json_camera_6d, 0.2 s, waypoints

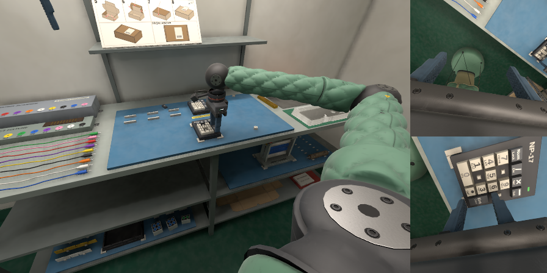R 42 -46 734, -1 80 60, -32 -57 76, 46. L -352 -206 315, 0 80 60, 77 -38 51, 110. Base. Camera 461, 0 -80 -60
{"right": {"position": [0.042, -0.046, 0.734], "rotation": [-0.948, 0.187, -0.259, -0.319, -0.568, 0.758], "gripper": 0.046}, "left": {"position": [-0.352, -0.206, 0.315], "rotation": [-0.636, -0.466, 0.615, 0.772, -0.382, 0.509], "gripper": 0.110}, "base": [0.000, 0.000, 0.000]}

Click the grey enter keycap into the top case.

{"right": {"position": [0.042, -0.046, 0.734], "rotation": [-0.952, 0.181, -0.248, -0.307, -0.572, 0.761], "gripper": 0.042}, "left": {"position": [-0.352, -0.206, 0.315], "rotation": [-0.636, -0.463, 0.617, 0.772, -0.379, 0.511], "gripper": 0.110}, "base": [-0.001, 0.000, 0.000]}
